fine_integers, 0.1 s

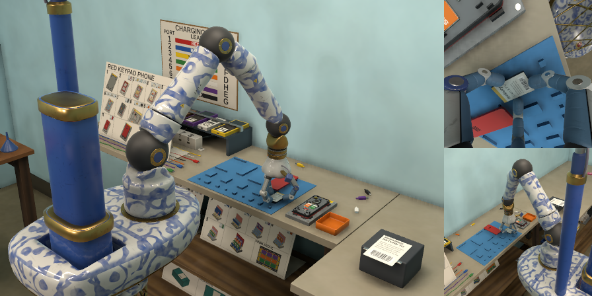R 472 -128 8, 0 0 -100, -50 86 0, 40, tips 0 -31 132, 22 13 131, -24 14 132. Base. Camera -786 -1014 838, 69 61 -39, 66 -75 0
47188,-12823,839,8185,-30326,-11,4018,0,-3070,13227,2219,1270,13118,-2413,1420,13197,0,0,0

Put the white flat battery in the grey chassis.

47243,-12822,1036,8187,-30327,-11,2518,0,-2814,13081,2042,1182,13041,-2050,1124,13008,24,-6,-1
